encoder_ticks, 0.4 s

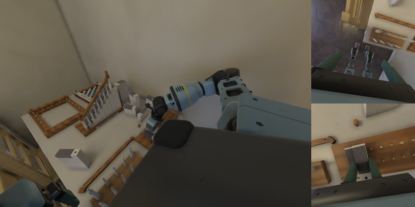R joints 114 84 -117 121 66 -58 45, 395 -421 76, 22 1 -98, -1 -100 -1, 31. L joints 114 20 -72 125 -79 104 -72, 320 47 302, 0 0 -100, 2 -100 0, 110. Torso joints 433. Base. Head -57 38. Camera 146 -72 607, 43 -66 -62, -84 -55 0
3348,3005,713,3428,2801,1390,2560,31,3345,2274,1226,3474,1150,3235,1229,110,433,0,0,2048,1402,2480

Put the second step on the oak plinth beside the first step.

3335,2993,709,3414,2801,1402,2561,1,3345,2275,1226,3474,1150,3235,1229,110,433,0,0,2048,1402,2480
